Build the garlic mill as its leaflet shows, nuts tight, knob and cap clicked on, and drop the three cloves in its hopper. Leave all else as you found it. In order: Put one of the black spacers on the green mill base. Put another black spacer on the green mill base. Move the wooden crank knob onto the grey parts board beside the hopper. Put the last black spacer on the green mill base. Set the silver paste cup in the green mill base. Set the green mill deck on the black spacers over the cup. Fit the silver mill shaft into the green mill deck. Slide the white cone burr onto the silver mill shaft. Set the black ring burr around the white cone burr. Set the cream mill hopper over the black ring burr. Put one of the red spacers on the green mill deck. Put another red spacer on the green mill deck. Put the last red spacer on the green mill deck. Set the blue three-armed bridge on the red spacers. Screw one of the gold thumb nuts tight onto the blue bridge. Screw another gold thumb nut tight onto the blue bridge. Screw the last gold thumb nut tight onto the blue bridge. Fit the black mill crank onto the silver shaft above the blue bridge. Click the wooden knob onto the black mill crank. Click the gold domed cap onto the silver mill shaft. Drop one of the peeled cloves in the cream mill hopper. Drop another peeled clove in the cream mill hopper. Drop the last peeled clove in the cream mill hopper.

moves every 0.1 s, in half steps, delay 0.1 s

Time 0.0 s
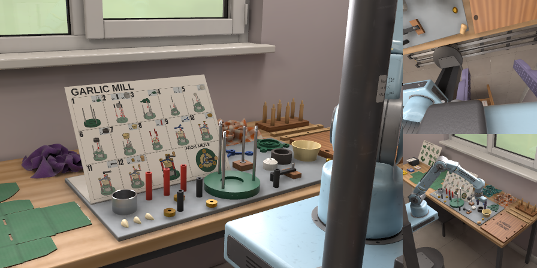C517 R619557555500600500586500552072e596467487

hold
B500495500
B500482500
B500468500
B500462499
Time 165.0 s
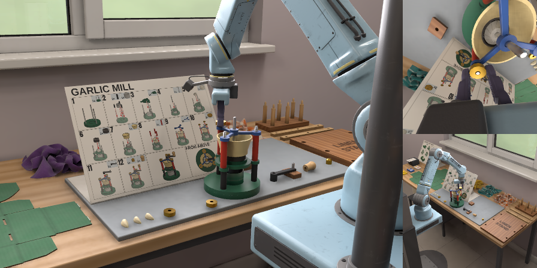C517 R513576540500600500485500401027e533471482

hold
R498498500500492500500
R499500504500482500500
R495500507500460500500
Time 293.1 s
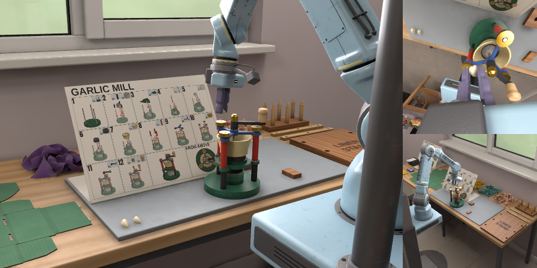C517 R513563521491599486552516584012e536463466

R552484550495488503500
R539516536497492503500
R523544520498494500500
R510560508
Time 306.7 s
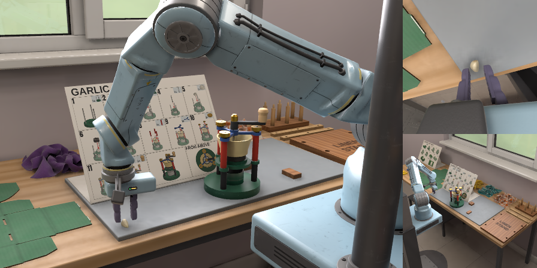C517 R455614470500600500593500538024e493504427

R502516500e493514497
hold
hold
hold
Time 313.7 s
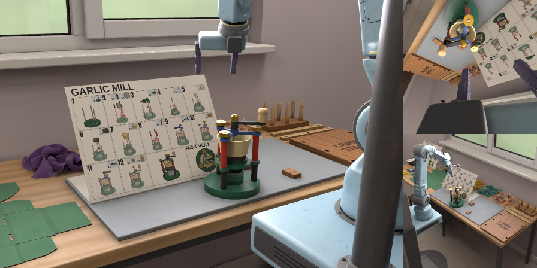C517 R517539517498595531400500496072e568449452

done
